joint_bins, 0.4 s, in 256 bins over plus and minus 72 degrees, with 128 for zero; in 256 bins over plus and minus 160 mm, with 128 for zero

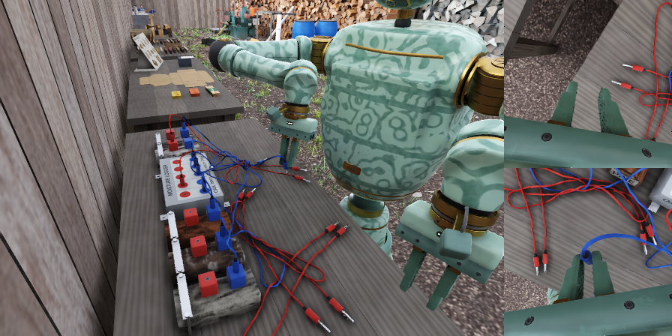R joints 97 30 -95 131 111 -103 116, 349 -77 197, 18 5 -98, 31 -95 1, 12. L joints 83 62 -74 106 114 -109 77, 486 333 209, 17 1 -99, 0 -100 -1, 28. Torso joints 383. Base. Camera 850 386 578, -54 -66 -51, -77 63 0

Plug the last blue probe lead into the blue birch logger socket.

126 100 123 112 96 122 154 0 128 128 128 128 128 128 128 66 128 128 128 128
